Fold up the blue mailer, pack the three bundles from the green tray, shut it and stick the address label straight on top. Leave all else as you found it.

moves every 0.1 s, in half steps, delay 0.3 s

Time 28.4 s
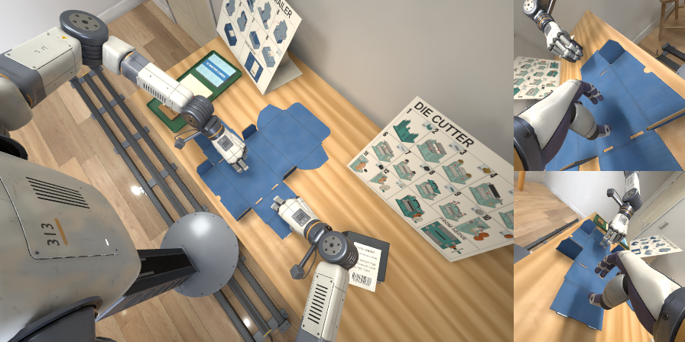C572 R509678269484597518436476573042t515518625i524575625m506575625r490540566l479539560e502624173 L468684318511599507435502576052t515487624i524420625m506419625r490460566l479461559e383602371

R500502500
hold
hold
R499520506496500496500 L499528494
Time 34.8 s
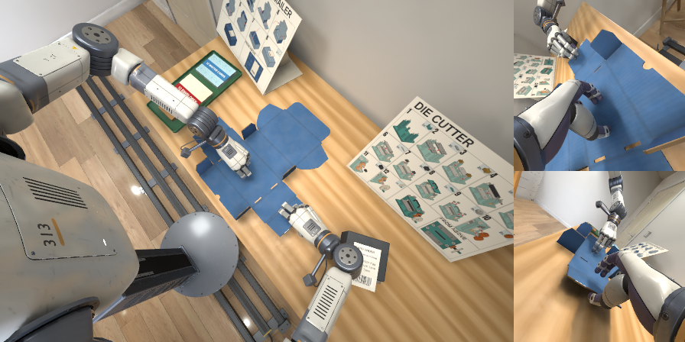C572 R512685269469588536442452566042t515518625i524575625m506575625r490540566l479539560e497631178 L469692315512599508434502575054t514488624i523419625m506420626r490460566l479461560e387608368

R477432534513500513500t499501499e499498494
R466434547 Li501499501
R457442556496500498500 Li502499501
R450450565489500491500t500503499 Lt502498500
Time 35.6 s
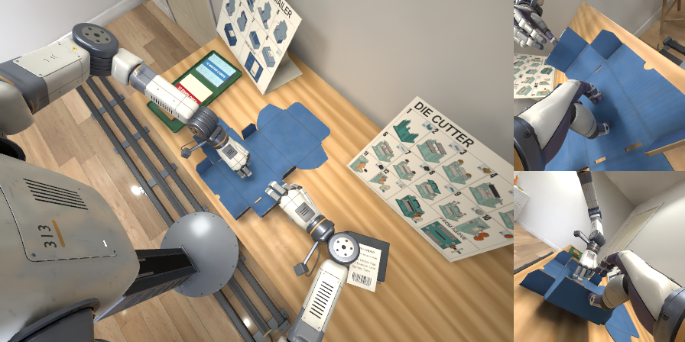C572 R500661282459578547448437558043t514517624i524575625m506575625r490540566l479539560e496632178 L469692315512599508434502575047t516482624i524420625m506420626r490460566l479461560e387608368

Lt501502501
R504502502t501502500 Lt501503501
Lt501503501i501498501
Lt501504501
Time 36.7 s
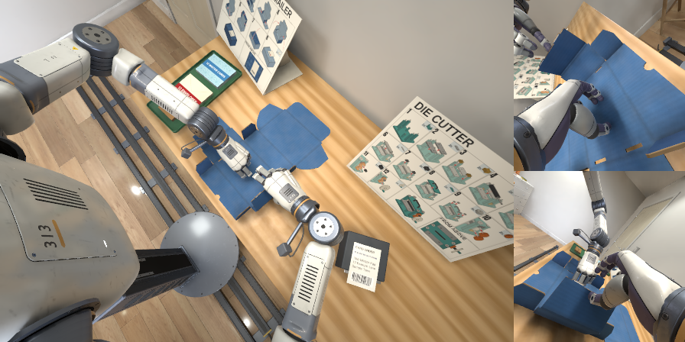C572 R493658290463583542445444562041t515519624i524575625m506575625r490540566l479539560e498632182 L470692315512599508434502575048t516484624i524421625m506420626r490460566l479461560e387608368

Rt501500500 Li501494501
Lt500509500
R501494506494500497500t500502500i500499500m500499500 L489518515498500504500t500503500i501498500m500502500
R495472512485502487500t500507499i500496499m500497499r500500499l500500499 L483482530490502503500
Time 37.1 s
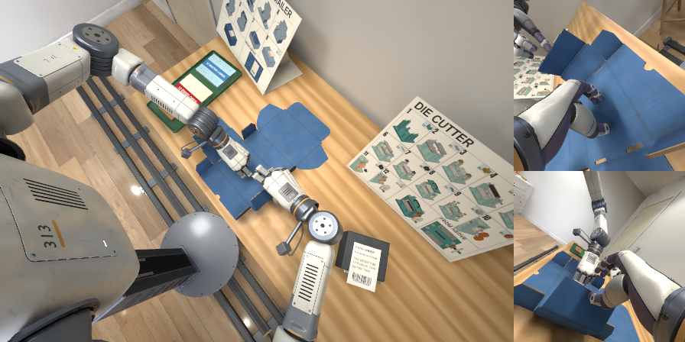C572 R493658291463583542445444562041t515520624i524575625m506575625r490540566l479539560e499631182 L470692314512599508434502575048t515484625i523422626m506420626r490460566l479461560e387608368

R486464521478502478500t499500500i500499500m501500500r499500500l501500500 L478444544480502502500t500498500i500503499m500502499
R475488530477502472500m500501500r500500501 L480406548474502498500t501477496i499514498m500510497r500499498l500500498
R465522535477502470500t500494501i500504501m500504501r500500501l500500501 L470406549474504498500t503466491i498519496m500515495r500500497l501500497
R461544538481502470500i500503500 L457436558482504500500t500498500i500501500m500501500r499500500l501500500
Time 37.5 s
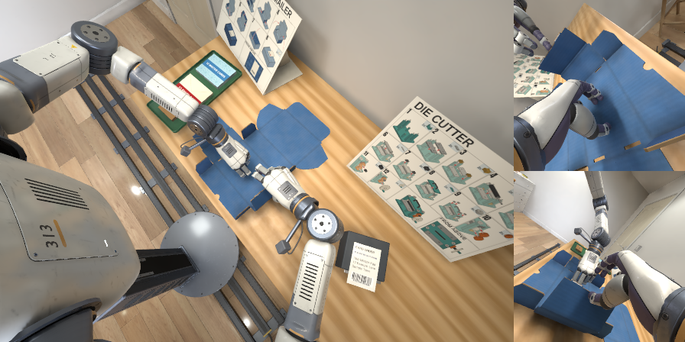C572 R493655292468587537443451566036t515522624i524573625m506573625r490540566l479539559e503628183 L467690318510599503434504575051t515486624i524420626m506421626r490460566l479461560e383604371

R465556537481504468500t500495500i500504500m500504500 L444470571490502501500t499514502m500495502r500500502l500500502
R469570533481502470500 L435496580t498520505r500500502l500500502
R478582526481502472500t500496500i500504500m500503500 L431508583498500500500
R485596513484502473500m500502500 L429512585e435486496
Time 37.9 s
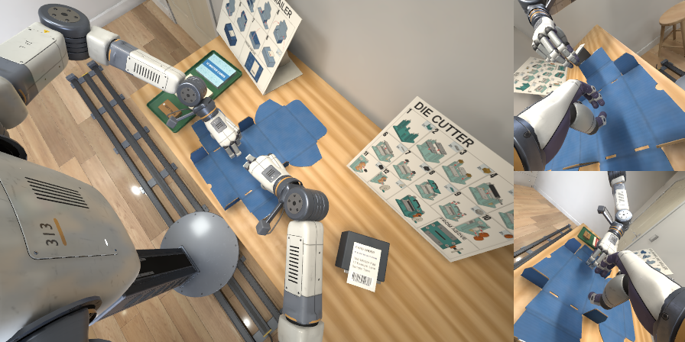C572 R487659297485596525436471572043t515518625i524576626m506576625r490540566l479539560e506627190 L462675326512599489436516575012t517461620i523435623m506432622r490460564l479461558e372599374

R488602505486504477500i500502500 L431516581t500501500e445484495
R490602499m500501500 L435526576
R490592497 L445542563502500504500
R490574497 L465564539504500504500
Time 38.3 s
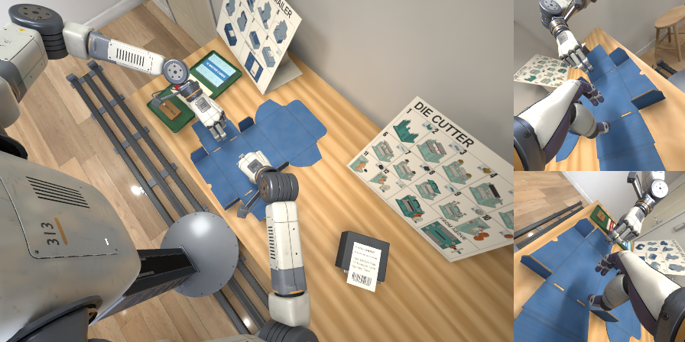C572 R483675302505599512434494575051t515514625i524580625m506579625r490540566l478539560e504631199 L448675343512598487436517574041t515481624i524425625m506425625r490460566l479461560e357597373

R494550499 L487574515504500504500
R498534496 L500566500
L512546495502500502500
Rt502504500i501503501 L521524486
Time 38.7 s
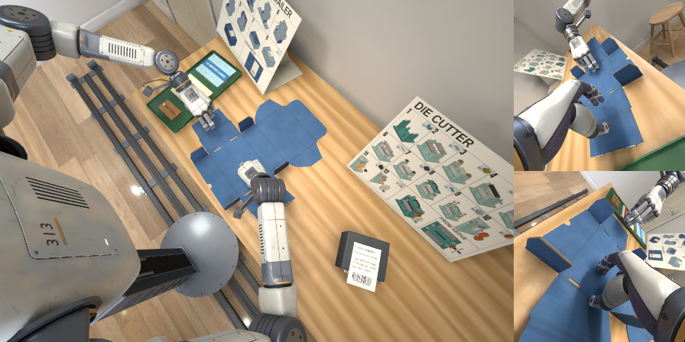C572 R481692303510599510435500576053t514512625i524579625m506580625r490540566l478539560e499636201 L437685355510599489435515575041t515481624i524425625m506425625r490460566l479461560e352599371

Rt503504500i501504501 L522510482
Rt503505500 Le514502503
Ri502505502 L509510493494502497500t499494500
Rt504506500i502506502 L502504500483502488500t499492500
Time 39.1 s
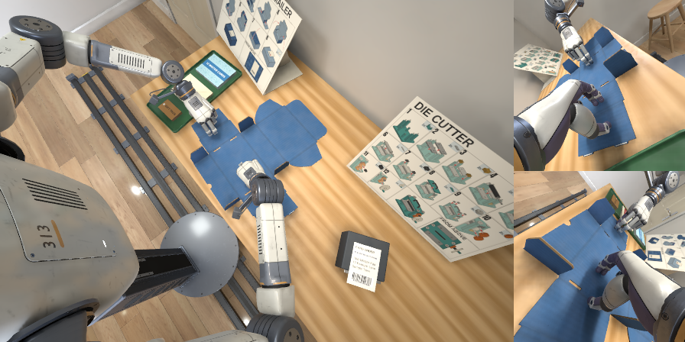C572 R481692303510599511435499576054t513510624i523578624m506580625r490540566l478539560e498636201 L438691354509599490435514575044t516484624i524425625m506425625r490460566l479461560e354602370

Rt504507500 L498496502472500478500t499491499
Rt504507500i502507501 L497492506465500473500t499491499
Rt504507500 L499486508465500473500
Rt504507500i502507501 L499480510467500473500t500501500
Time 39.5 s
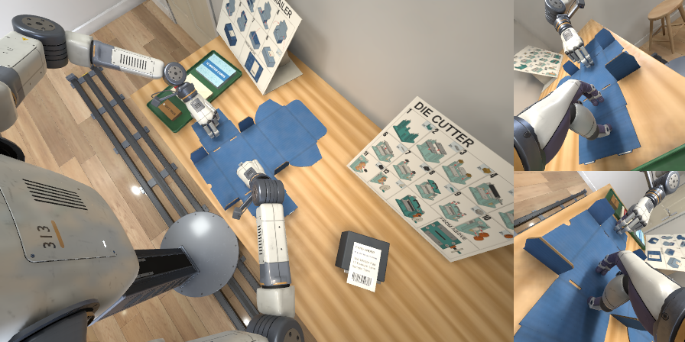C572 R481692303510599511435498576054t514511624i523578625m506580625r490540566l478539560e498636201 L440691352512598487436517575046t515486625i524425625m506425625r490460566l479461560e355603370

Rt504508500i502507501 L499476510469500473500t501503500e490536479
Ri502507501 L501474506470500475500e492542475
Rt504508500i502508501 L502470502470500477500e494540474
L508466497476500482500e494528480
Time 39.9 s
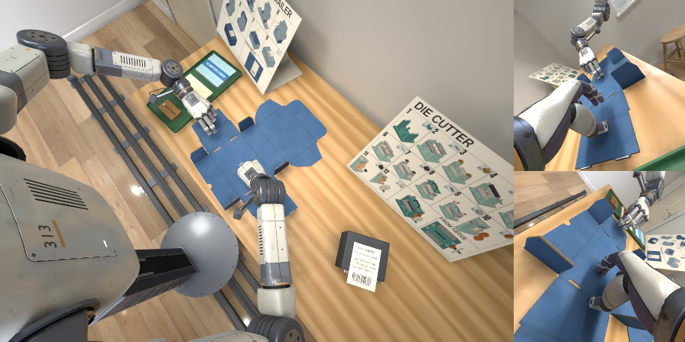C572 R481692302510599511435498576053t514511624i524579625m506580625r490540566l478539560e499636201 L439687352529589466442545568038t514478624i524425625m506425625r490460566l479461560e352609367

Rt505509500 L515466491485500487500e493520485
Ri501508501 L520468482491500493500e491514489
L520474482e491510491
Ri501508501 L513486491
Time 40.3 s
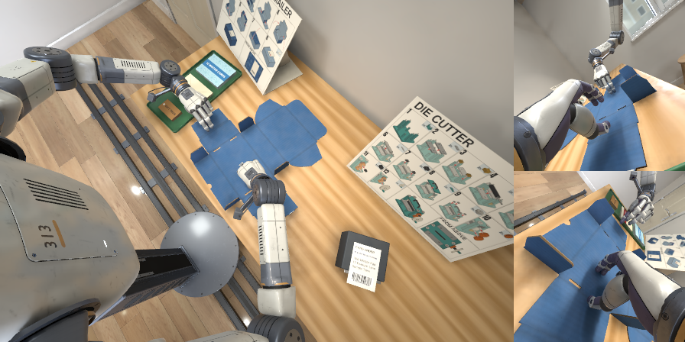C572 R481692302510599511435498576053t514512624i524579625m506580625r490540566l478539560e499636201 L440680352543575450451566557041t515481624i524425625m506425625r490460566l479461560e351616362

hold
Ri501508501
hold
Ri501509500
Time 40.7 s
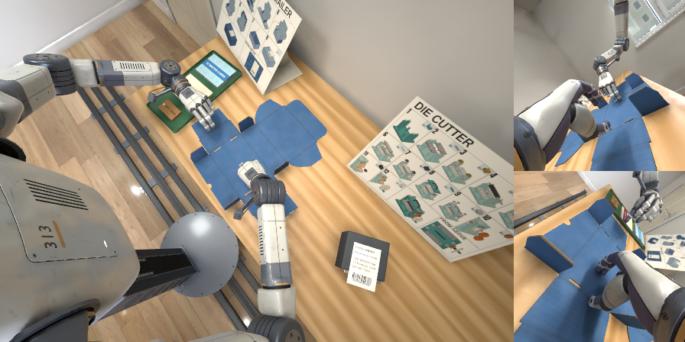C572 R481692302510599511435498576051t516514624i524579626m506580625r490540566l478539560e499636201 L443675348545572448453569555041t515481624i524425625m506425625r490460566l479461560e349618360

hold
Rt502504500i502510500
Rt501502500 L505506508
Rt501501500 L507506507
Rt500500501i502510501
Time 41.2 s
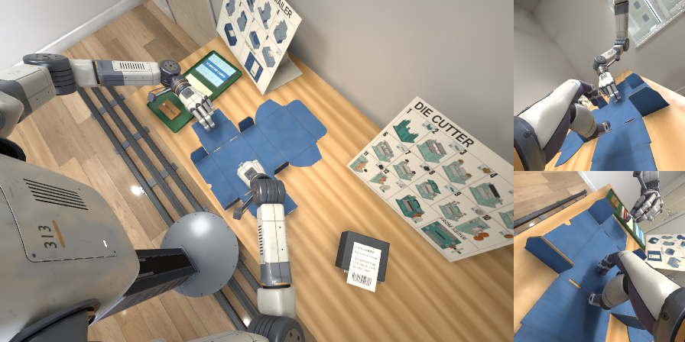C572 R481692302510599511435498576047t517518624i523579625m506580625r490540566l478539560e499636201 L443675348545572448453569555041t515481624i524425625m506425625r490460566l479461560e349618360

Rt500499500
Rt499498500i502511501
Rt499497500
Rt498497500
R500530496t498497501 L503504506502500502500
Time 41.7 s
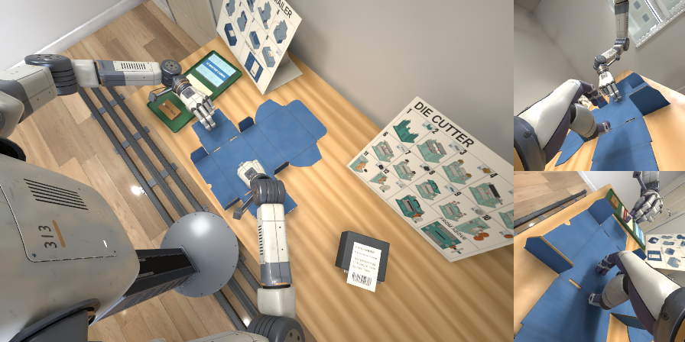C572 R481692302510599511435498576047t517517624i523579625m506580625r490540566l478539560e499636201 L444675348545572448453569555041t515481624i524425625m506425625r490460566l479461560e350619360

R500524496t497496501i502513501 L501508512511502509500
R501516494t497495501 L500512520520504516500e499492506
R509514487t497494500i503513500 L500514524524504520500
R514516479t497493500i503513500 L500514522526504522500
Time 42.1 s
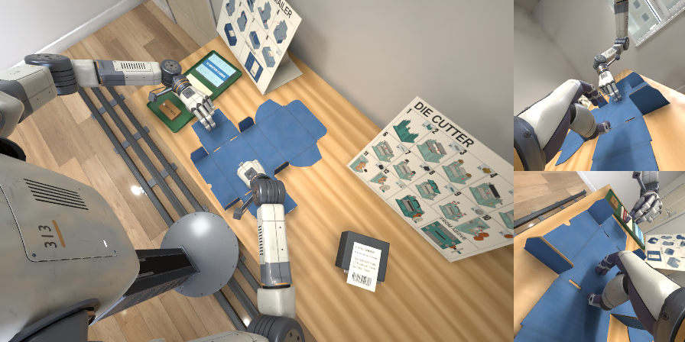C572 R481692302510599511435498576048t517517624i523578625m506580625r490540566l478539560e499636201 L443675349545573449452568556041t515481624i524425625m506425625r490460566l479461560e350619360

R520516472t498491500 L498514522528504522500
R521516470t499490500 L498514520528506522500
R521514470t500497500i501505499m500499500 L498516518526506522500
R523514470t503512499i499491501m500493499r500500498l501500498 L500514518526506522500
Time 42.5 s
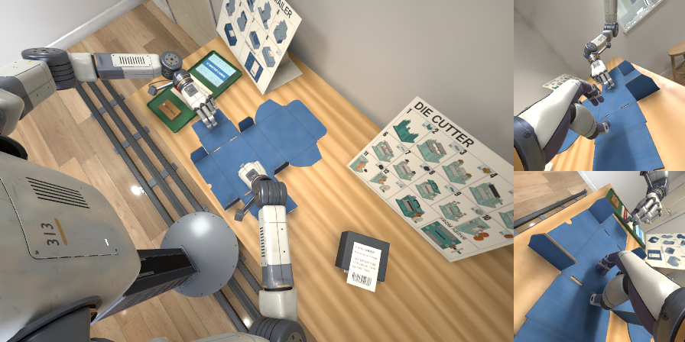C572 R483692301510599510435499576052t514517624i524589626m506580625r490540566l478539560e499636199 L443678354532586461446551567041t515481624i524425625m506425625r490460566l479461560e350616362

R516518478t504528494i498481500m500486496r500500497 L500516520526504522500
R509522487t506539487i497471500m499480494l501500497 L500514518526504520500
Rt505528491i498473499m500488496r500500497l501500497 L499510514517502512500
Rt499474505i500485500m500513503r500500502l500500502
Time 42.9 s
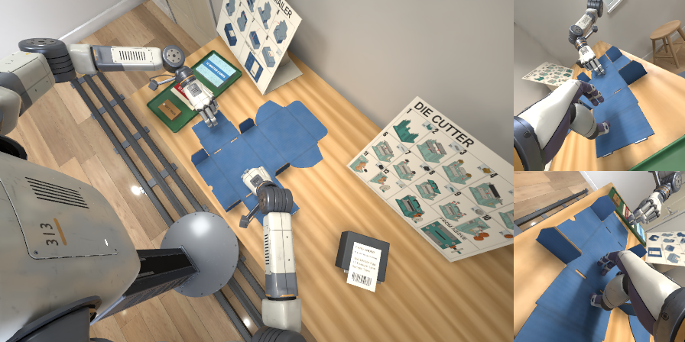C572 R486692296510599510435499576051t513521623i525597625m506577625r490540565l479539559e500634195 L441682358517596477443529577041t515481624i524425625m506425625r490460566l479461560e352612366

Ri501487500r500500502l500500502
Ri501488500
Rt499481502i501488500r500500501l500500501
Rt499481502i501491500
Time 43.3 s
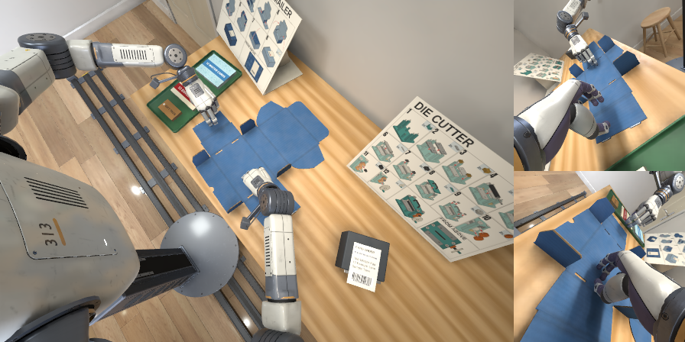C572 R486692296509599512435497576028t516536621i523587625m506570623r490540564l479539558e500634194 L440683361510599486442517580041t515481624i524425625m506425625r490460566l479461560e353610367

Rt499481501
Rt499479501 L504500496
Rt499479501
Rt499480501i501499501
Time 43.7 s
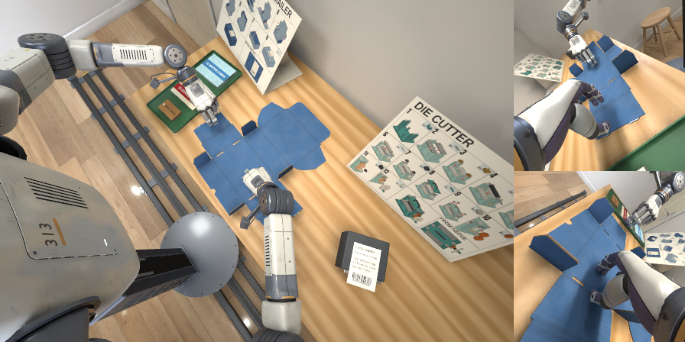C572 R486692296509599511435497576041t516524623i524579625m506580625r490540566l479539559e500634194 L441683361510599486442517580041t515481624i524425625m506425625r490460566l479461560e353610367

Rt499480501i501501501
Rt500480500i501503501
Rt500479500i501505501
Rt499478499i501507501
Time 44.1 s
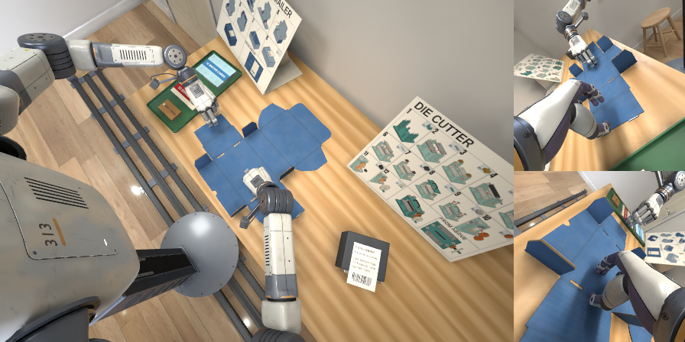C572 R486692296510599511435498576044t515518624i524573625m506580625r490540566l479539560e500634194 L441683360510598486442517580041t515481624i524425625m506425625r490460566l479461560e353610367

Ri501509501
Rt499477499i501510501 L502502500
R505528493t500477499i501512501 L496520500502498502500
R496530502t501489499i501510501 L490544503504496504500
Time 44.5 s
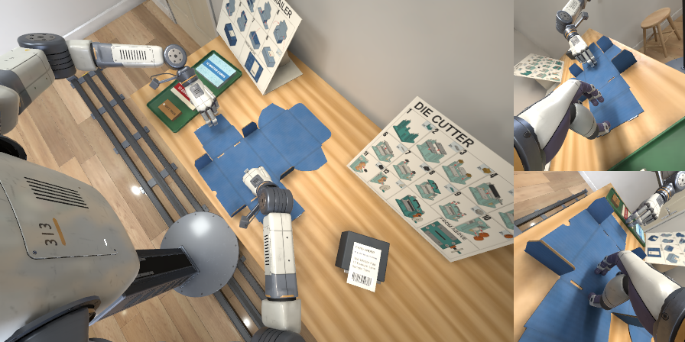C572 R486692296510599510435499576044t515517624i523573625m506580625r490540566l479539560e500634194 L441683360510598486442517580041t515481624i524425625m506425625r490460566l479461560e353610367

R495532507t501499500i501510501 L490554501504496504500e504510496
R496530502t501505501i501513502 L498544500
Rt502510501i501517502 L511526489
Rt501513501i501519502 L522514478
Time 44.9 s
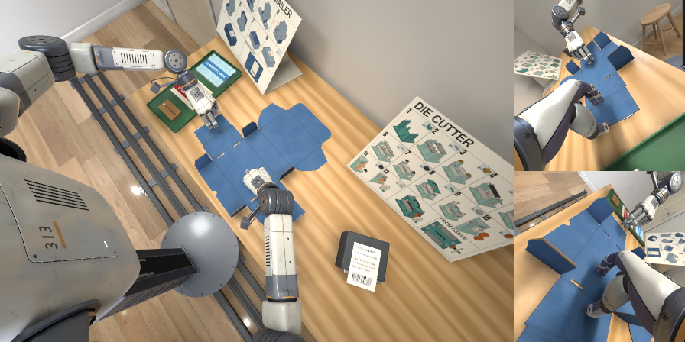C572 R486692296509599511435498576068t514494623i523573624m506580625r490540566l479539560e500634195 L439688360509599488441515579041t515481624i524425625m506425625r490460566l479461560e353611366

Rt502515501i502521503 L520506480500500502500t500501501
Rt502516500i502522502 L511506491t500499501
Rt502516500i502523501 L504502500489500493500
Rt502513500i502525501 L500496504476500482500t500493500
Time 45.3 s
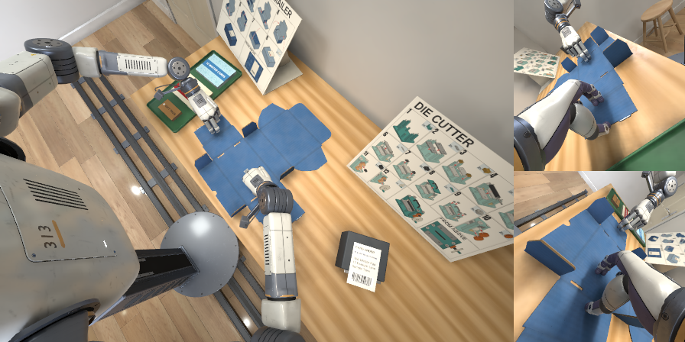C572 R485692296510599511435498576061t514501624i523573624m506580625r490540566l479539560e500634195 L441692357508599490440513579046t515486624i524425625m506425625r490460566l479461560e355613366

Rt502512500i502526501 L499492508468500477500t500491500
Rt502511500i502526500 L499488508464502475500t500490499
Rt502509499i502528499 L501482506464502475500t501488499
Ri502529498 L501478506466500475500t501487499
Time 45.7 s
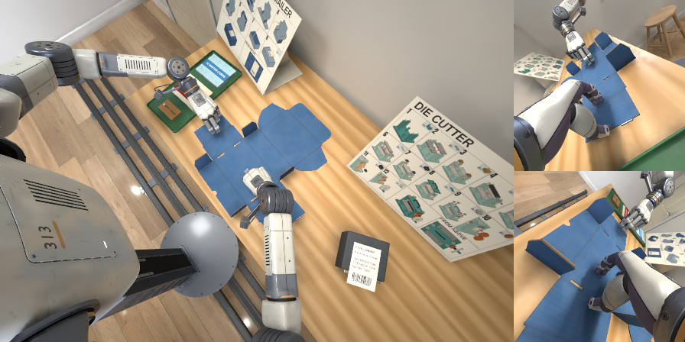C572 R486692296510599511435498576051t515511624i523573625m506580625r490540566l479539560e500634195 L441691356515597481441524577048t514488625i524425625m506425625r490460566l479461560e354614365

Rt501505500i502530498 L504476504466500475500t502485498
Rt500500501i502531498 L506472499465500473500t502483498
Rt500499501 L511466491470502477500t502481498
Rt499499500i502511498 L516464482476502482500t502479498
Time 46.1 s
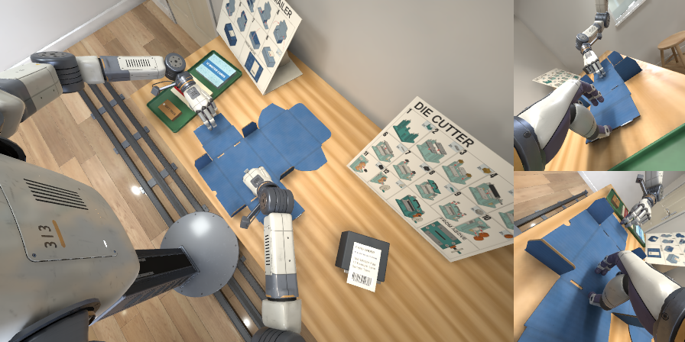C572 R486692296509599511434498575044t516519624i523576625m506580625r490540566l479539560e500634195 L440686357530587461447549569049t514489625i524425625m506425625r490460566l479461560e354618362

Rt501500501i499484502 L526466474483502489500t502477497
Ri499478502 L531470465t502476497
Ri498475502m500501501 L529482467t502477496
Ri499475501 Lt502487498
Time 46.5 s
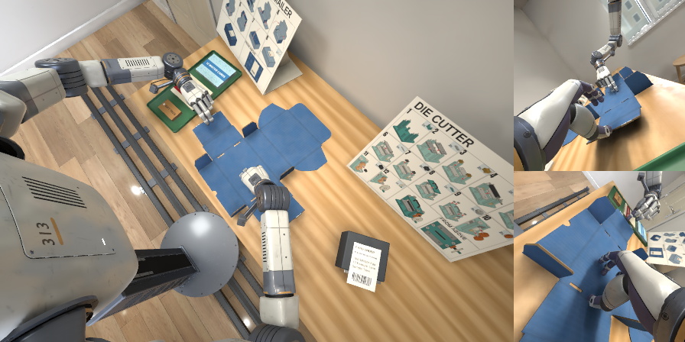C572 R485693297512599508435501576063t515514624i525604623m506579624r490540566l479539560e500634196 L440679357541575448455566559049t514489625i524425625m506425625r490460566l479461560e355622360

Rt502507500i499475500 L508500497t500505501
Rt502508500i499475499 Lt499513503
Rt502509500i499475498 Lt498515502
Rt502511500i499475498 Lt499510501
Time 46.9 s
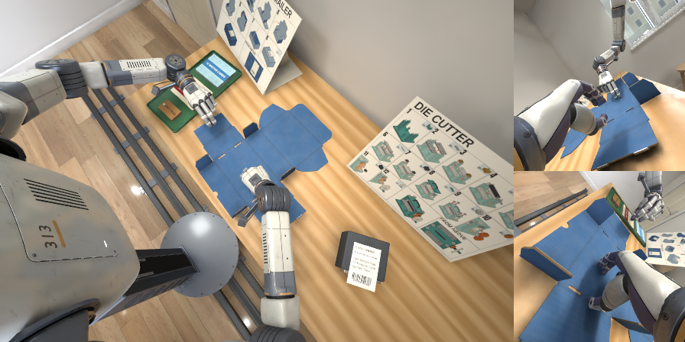C572 R485692297510599510435499576062t514510625i524592625m506580625r490540566l479539560e500634196 L444675352541573445456569558026t517466621i524425625m506425625r490460566l479461560e355622360

Rt502512500i499478498
Rt502512499 L504504504
Rt502513499 L505504506
Ri499489499
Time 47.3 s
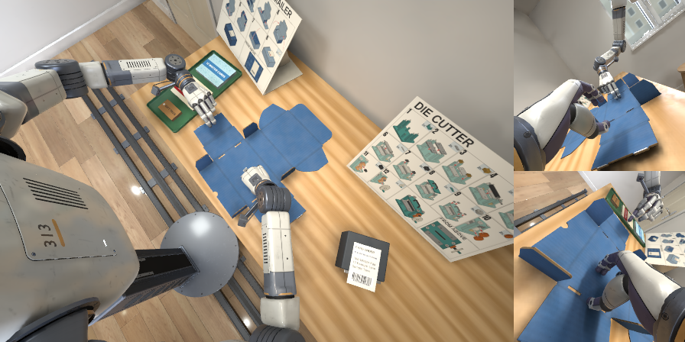C572 R485692297510599511435499576054t515509625i523576624m506580626r490540566l479539560e500634196 L444675352542572445456569558040t515480624i524425625m506425625r490460566l479461560e354622359

Rt502515499i499490499
Rt503516499i499491500 L504502502
Rt503516499i500492500
Rt503517499i500493500 L501504508504500504500
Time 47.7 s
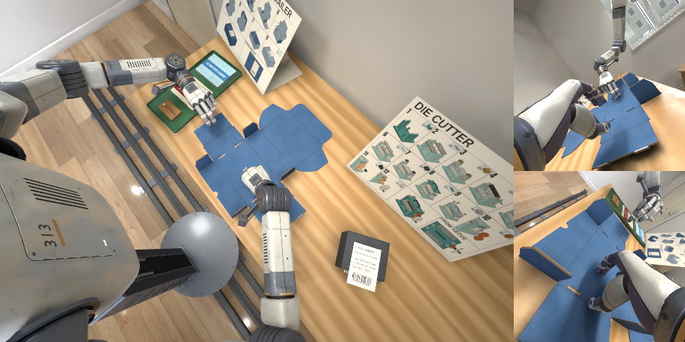C572 R485692297510599511435498576054t514509624i523575625m506580626r490540566l479539560e500634196 L444675352542572445456569558041t515481624i524425625m506425625r490460566l479461560e355622359

L490508521515500513500
Rt503517498i500494500 L481518532526500522500
Rt503518498i500495500 L481534532532500525500
L488554523532500523500
